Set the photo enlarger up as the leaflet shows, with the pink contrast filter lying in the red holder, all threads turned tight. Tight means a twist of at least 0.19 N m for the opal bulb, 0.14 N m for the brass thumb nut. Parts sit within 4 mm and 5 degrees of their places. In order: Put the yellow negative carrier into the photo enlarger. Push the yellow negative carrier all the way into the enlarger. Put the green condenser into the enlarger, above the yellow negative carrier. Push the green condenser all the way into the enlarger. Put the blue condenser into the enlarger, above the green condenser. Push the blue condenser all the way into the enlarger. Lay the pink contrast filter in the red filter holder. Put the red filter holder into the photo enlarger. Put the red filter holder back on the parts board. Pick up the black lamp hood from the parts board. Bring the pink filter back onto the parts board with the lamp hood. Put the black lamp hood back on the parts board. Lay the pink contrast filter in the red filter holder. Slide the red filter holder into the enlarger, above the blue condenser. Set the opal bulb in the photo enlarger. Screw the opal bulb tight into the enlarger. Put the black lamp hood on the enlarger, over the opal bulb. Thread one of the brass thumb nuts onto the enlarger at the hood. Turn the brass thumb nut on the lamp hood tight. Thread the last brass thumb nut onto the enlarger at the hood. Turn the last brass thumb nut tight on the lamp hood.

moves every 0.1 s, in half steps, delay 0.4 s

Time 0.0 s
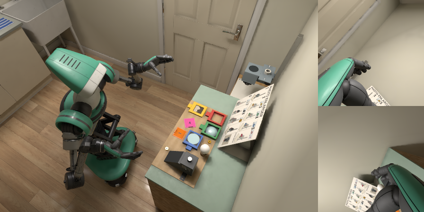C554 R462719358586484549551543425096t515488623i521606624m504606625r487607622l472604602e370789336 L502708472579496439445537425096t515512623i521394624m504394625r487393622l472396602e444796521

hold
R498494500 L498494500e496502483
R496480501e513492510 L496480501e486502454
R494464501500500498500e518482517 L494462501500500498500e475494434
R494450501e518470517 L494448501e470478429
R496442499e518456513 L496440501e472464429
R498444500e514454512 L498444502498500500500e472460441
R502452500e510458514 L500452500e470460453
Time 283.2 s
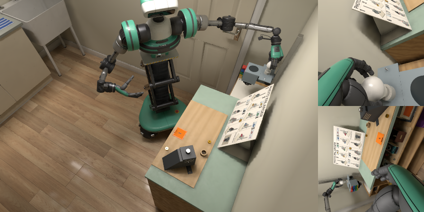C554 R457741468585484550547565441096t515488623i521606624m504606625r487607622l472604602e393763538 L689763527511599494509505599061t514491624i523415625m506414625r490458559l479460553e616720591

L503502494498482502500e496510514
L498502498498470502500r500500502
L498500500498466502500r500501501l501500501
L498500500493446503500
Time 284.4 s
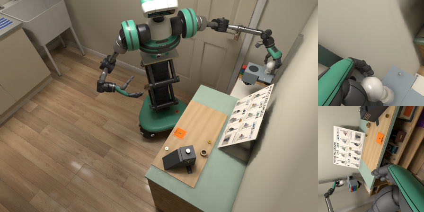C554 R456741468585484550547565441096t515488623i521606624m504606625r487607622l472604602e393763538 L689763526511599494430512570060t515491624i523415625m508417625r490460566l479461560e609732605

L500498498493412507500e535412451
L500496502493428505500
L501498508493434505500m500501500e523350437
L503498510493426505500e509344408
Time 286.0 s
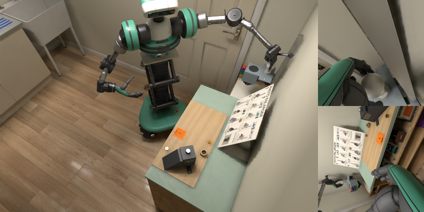C554 R457741468585484550547565441096t515488623i521606624m504606625r487607622l472604602e393764538 L690763526511599494455499411061t515491624i523415625m506415625r490460566l479461560e616693565

Lt500496500m500499500
Lt500496500m500498500
Lt500496500
Lt500496500
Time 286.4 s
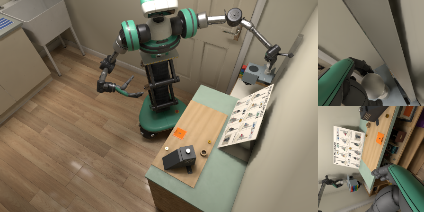C554 R457741468585484550547565441096t515488623i521606624m504606625r487607622l472604602e393764538 L690764527511599494455500411054t515487624i524417625m506418625r490460566l479461560e616693565

Lt500497500
Lt499501500
Lt500496499i500504500m500503499r500500499
Lt500489498i500507500m500506499r500500497l500500497
Lt501483497i500510500m500509499
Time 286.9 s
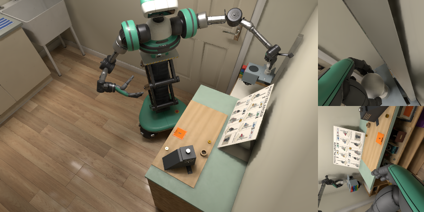C554 R457741468585484550547565441096t515488623i521606624m504606625r487607622l472604602e393764538 L690764526511599494455500411052t515483624i523415625m506416625r490460566l479461560e616693565

L500498500500510500500r500500497e498490512
L500498502504532499500t501484497i499510499m500508499r500500497l501499497
L500498502507558497500m500508499
L502498502509578495500r500500497
L500498500509588495500t501483497r500499497l500500498e508572624
L499498496507584493500
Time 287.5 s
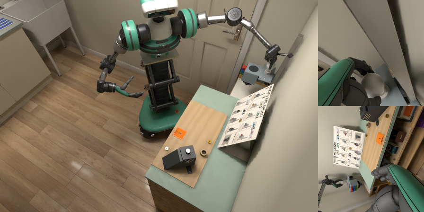C554 R457741468585484550547565441096t515488623i521606624m504606625r487607622l472604602e393763538 L690764526510599494447501415048t515481624i524417625m506418625r490460562l479461556e616691568

L499498494505576493500e487662593
L499498492507578491500r500499498l500499498
L500496498509588491500t505485498m500510498r500499498
L502494498510596489500e467570548
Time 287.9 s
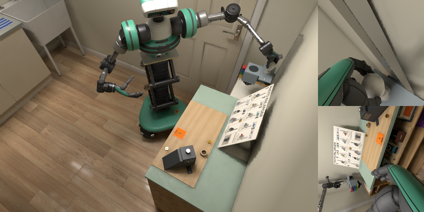C554 R457741468585484550547565441096t515488623i521606624m504606625r487607622l472604602e393763538 L690764527509599494410506458048t515481624i523417625m506418626r490459559l479460553e617705591

L503494496510600489500
L501496496510600489500t506483497i499508500r499499499l500499499
L501496496509600491500
L503498496509600491500
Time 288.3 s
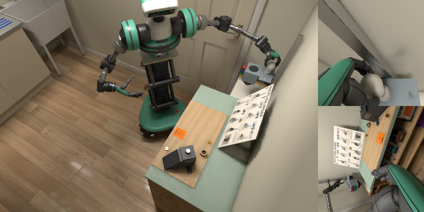C554 R457741468585484550547565441096t515488623i521606624m504606625r487607622l472604602e393763538 L690764527509599494402510517048t512481624i523418625m505417626r490458557l478459552e611728602

L503498494509600493500
L501498492507592493500
L499498492505578495500t501481496i500505499m502506498
L501496494505554497500
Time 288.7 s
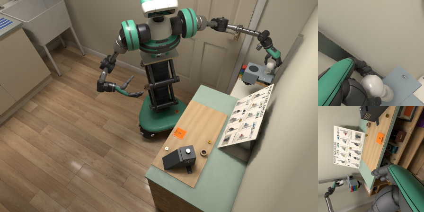C554 R457741468585484550547565441096t515488623i521606624m504606625r487607622l472604602e393764538 L690764527510599495437510577049t515482624i523419625m505419626r490457556l478458551e610730605

Lt498480497i500502500m501504499
hold
L501496496
L501496496498500500500t497479496m500503499
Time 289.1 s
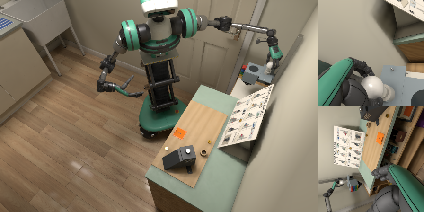C554 R457741468585484550547565441096t515488623i521606624m504606625r487607622l472604602e393764538 L690764527511599495486507599048t518485625i523422625m506421625r489457556l478458551e614723597

hold
Lt497480496m500504499
Lt498490499i500501500m500502500
Lt501500500i500501500m500501500
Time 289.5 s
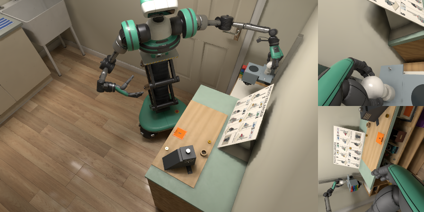C554 R457741468585484550547565441096t515488623i521606624m504606625r487607622l472604602e393764538 L690764527511599495489507599049t518485625i523422625m506421625r489457556l478458551e614722597

Lt500501500i500499500m500499500
Lt500501500i500498500m500498500
Lt500499500i500496500m500497500
Lt500499500i500496500m500496500
Lt499502500i500495500m500496500r500500503l501502502
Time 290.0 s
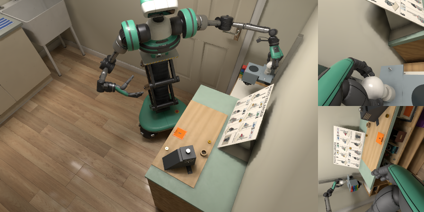C554 R457741468585484550547565441096t515488623i521606624m504606625r487607622l472604602e393764538 L690764526511599494490507599051t518487625i523422625m506421625r489457556l478458551e614722597

Lt498502500r500501504l500501503
Lt497502499r500502507l501502506
Lt497500500l500501503
L500500500500486502500t499500500r500499504
L500500500495462503500t500499500r500500502l501501503
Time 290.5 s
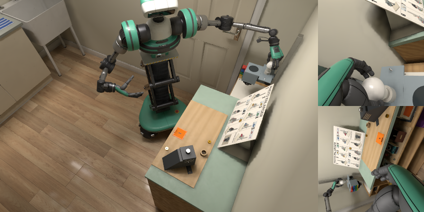C554 R457741468585484550547565441096t515488623i521606624m504606625r487607622l472604602e393764538 L690763526511599494489507599060t518491625i523416626m506416625r490458557l478459552e614722597

L498502500493436505500r500500502
L498500502491416505500r500501502
L498498500489406505500i501500500l500500502
L498498498487400506500
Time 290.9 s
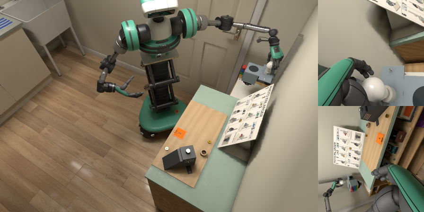C554 R457741468585484550547565441096t515488623i521606624m504606625r487607622l472604602e393764538 L690763526511599495483507598062t515492625i523415625m506415625r490459563l478460556e613724599

L504498499487398506500
L506502499489394508500
L504504499489392508500m499498500
L502502498489398508500
